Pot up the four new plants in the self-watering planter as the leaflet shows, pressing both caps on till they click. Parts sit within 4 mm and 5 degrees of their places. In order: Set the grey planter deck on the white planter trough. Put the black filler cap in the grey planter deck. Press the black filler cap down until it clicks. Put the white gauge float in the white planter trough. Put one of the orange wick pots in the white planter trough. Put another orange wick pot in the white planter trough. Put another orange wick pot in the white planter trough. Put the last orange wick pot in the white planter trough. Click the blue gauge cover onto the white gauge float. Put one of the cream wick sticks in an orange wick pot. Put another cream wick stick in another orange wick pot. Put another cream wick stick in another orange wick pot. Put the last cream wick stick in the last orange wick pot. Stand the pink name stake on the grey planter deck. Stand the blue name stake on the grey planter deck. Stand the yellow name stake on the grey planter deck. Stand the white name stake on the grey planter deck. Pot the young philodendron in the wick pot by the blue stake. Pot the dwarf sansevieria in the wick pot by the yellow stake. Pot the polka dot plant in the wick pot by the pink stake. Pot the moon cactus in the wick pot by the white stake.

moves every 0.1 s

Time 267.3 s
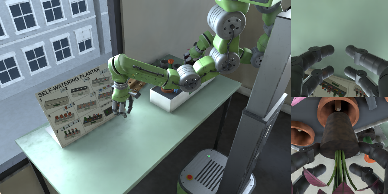C538 R574690591482581555405500469049t518468646i518533646m482523644r482470644e659661548 L477686461500600500456500410016t519516647i518484646m482484647r482516646e549646472

R501511499
R501517499
R501521499
R501520500
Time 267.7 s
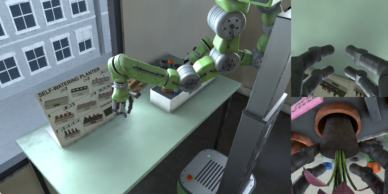C538 R574698591482581555405500469049t518468646i518533646m482523644r482470644e660662548 L477686461500600500456500410016t519516647i518484646m482484647r482516646e549646472

R501517500
R502513500
R502509500t500512497i499477493m499496500r499506500
R502505500t500504499i500492498m500499500r500502500
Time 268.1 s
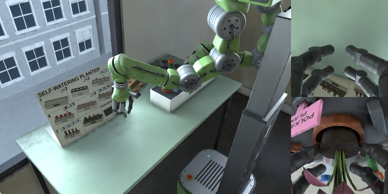C538 R574704591482581555405500469049t518468646i518533646m482523645r482470644e661662547 L477686461500600500456500410016t519516647i518484646m482484647r482516646e549646472

Rt500499500i500501500m500501500r500499500
Rt500499500i500501500r500499500
Rt500498500i500502500m500501500r500499500
Rt500498500i500502500m500502500r500499500
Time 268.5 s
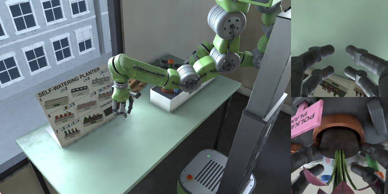C538 R574704591482581555405500469054t518465646i518535646m482525645r482467644e661662547 L477686461500600500456500410016t519516647i518484646m482484647r482516646e549646472

Rt500494500i500506500m500507500r500496500
Rt500488500i500513500m500518501r500489501
Rt500483500i500521500m500522501r500483502
Rm500520502r500485502
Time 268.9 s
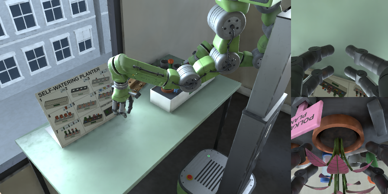C538 R574704591482581555405500469084t518450646i518550647m482544646r482454646e661662547 L477686461500600500456500410016t519516647i518484646m482484647r482516646e549646472

Rt500494501i500507500m500512501r500490501
hold
hold
Ri500499500
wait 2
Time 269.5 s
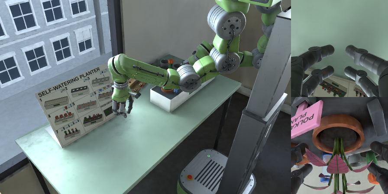C538 R574704591482581555405500469091t518447647i518553646m482552647r482447647e661662547 L477686461500600500456500410016t519516647i518484646m482484647r482516646e549646472

R502494496
R504488492
R506480487
R507474482
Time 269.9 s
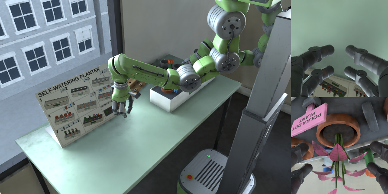C538 R575697586482581555405500469091t518447647i518553646m482552647r482447647e662661548 L477686461500600500456500410016t519516647i518484646m482484647r482516646e549646472

R507470480
R508469480
R508469480
R508470481499500499500
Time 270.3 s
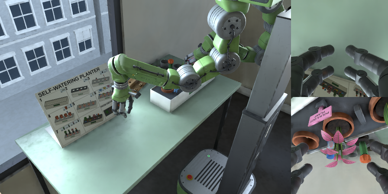C538 R578684577481581555405499469091t518447647i518553646m482552647r482447647e662659551 L477686461500600500456500410016t519516647i518484646m482484647r482516646e549646472

R507473491498498497500
R506477504496495494500t500503500i500497500m500498500r500503500
R503486521494492492500t500509500i500491500m500493500r500508500
R497494532492489490500t500512500i500487500m500489500r500512500
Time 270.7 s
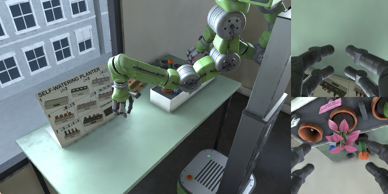C538 R580676582484587547409506459079t518453647i518548646m482548647r482452647e659656549 L477686461500600500456500410016t519516647i518484646m482484647r482516646e549646472

R488498534492488490500i500488500m500489500r500512500
R480499531492487491500t500505500i500489500m500489500r500512500
R474499528492487491500t500503500i500495500m500495500r500505500
R469499526492487492500t500503500i500495500m500495500r500505500
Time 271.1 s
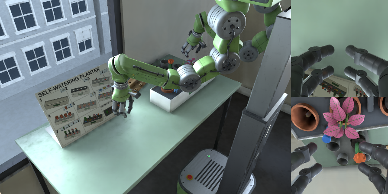C538 R570676595490594533420512442060t518460647i518537646m482538647r482464647e643653550 L477686461500600500456500410016t519516647i518484646m482484647r482516646e550646472

R466499523491486493500t500504500m500496500
R465500522491486493500t500505500r500502500
R465501521491486494500t500504499i500495499m500495499r500505499
R465504520490486495500t500509498i500487498m500487497r500513497
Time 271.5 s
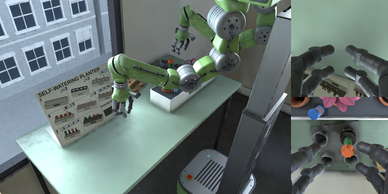C538 R554677604496599517435510425050t518466647i518532646m482532646r482468646e623646560 L477686461500600500456500410016t519516647i518484646m482484647r482516646e550646472

R467509519490486496500t500501500i500501500m500501500r500499500
R469514518491486496500m500504501
R475522515492488497500i500507501
R481527511493490499500
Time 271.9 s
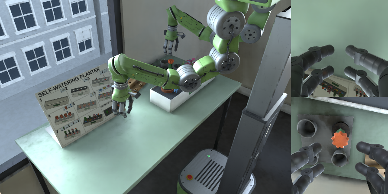C538 R542685611501600502451502413051t518466647i518533646m482533647r482466646e607641571 L476686461500600500456500410016t519516647i518484646m482484647r482516646e550646472

R490524506496494500500r500499500
R497517502
R501509499
hold
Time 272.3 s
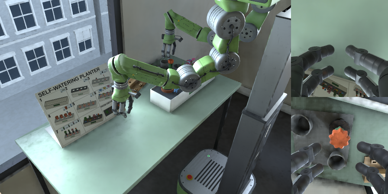C538 R540691612501600499454500411051t518466647i518534646m482533647r482466646e605642574 L477686461500600500456500410016t519516647i518484646m482484647r482516646e550646472

R501500499
hold
R501500500
hold
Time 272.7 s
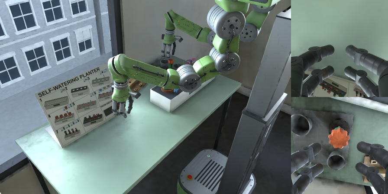C538 R539691612500600500454500411051t518466647i518534646m482533647r482466646e605642574 L477686461500600500456500410016t519516647i518484646m482484647r482516646e550646472

R502503500t500502500i500499500m500498500r500501500
R502508500t500507499i500491499m500491498r500509499
R502516500t500502500i500498500m500498500r500502500
R502525500t500505499i500494499m500493499r500506499
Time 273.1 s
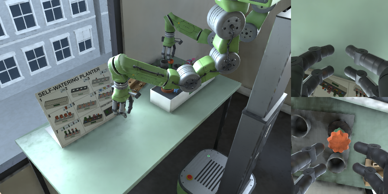C538 R540697612501600500454500411043t518470646i518529646m482529646r482470646e605644573 L477686461500600500456500410016t519516647i518484646m482484647r482516646e550646472

R502530500t500498501i500502501m500503501r500498501
R502528500501499501500t500498500
R502522500
R502515499i500501500r500499500
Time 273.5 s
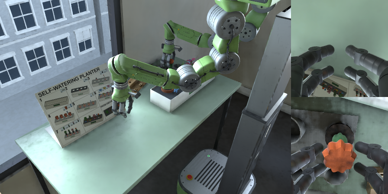C538 R540708612500600500455500411046t518469647i518531647m482531647r482469647e606648573 L477686461500600500456500410016t519516647i518484646m482484647r482516646e550646472

R501508500
hold
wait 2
Rt500505500i500495500m500495500r500505500
hold
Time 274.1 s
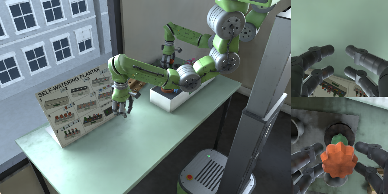C538 R540710612500600500455500411044t518470646i518530647m482530647r482470647e606648573 L477686461500600500456500410016t519516647i518484646m482484647r482516646e550646472

Rt500505500i500495500m500495500r500505500
Rt500505500i500495500m500495500r500505500
Rt500505500i500495500m500495500r500505500
Rt500505500i500495500m500495500r500505500
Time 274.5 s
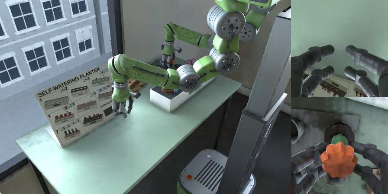C538 R540710612500600500455500411030t518477646i518523647m482524647r482476647e606648573 L477686461500600500456500410016t519516647i518484646m482484647r482516646e550646472

Rt500505500i500495500m500495500r500505500
Rt500505500i500495500m500495500r500505500
Rt500505500i500495500m500495500r500505500
Rt500499500i500499500m500494500r500505500
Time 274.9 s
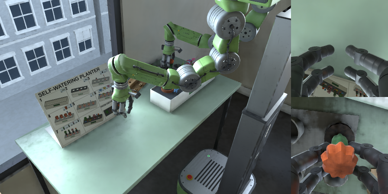C538 R540710612500600500455500411022t518481647i518519647m482518647r482482647e606648573 L477686461500600500456500410016t519516647i518484646m482484647r482516646e550646472

Rm500494500r500505500
Rm500494500r500505500
Rt500502499i500497499m500498499r500502499
Rt500509497i500487495m500490495r500510495
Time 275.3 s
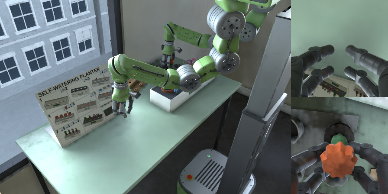C538 R540710612500600500455500411023t518480647i518519647m482512647r482487647e606648573 L477686461500600500456500410016t519516647i518484646m482484647r482516646e550646472

Rt500516494i500478491m500482491r500518491
Rt500519492i500473487m500478488r500522488
Ri500474488m500483491r500517491
Rt500518492i500473488
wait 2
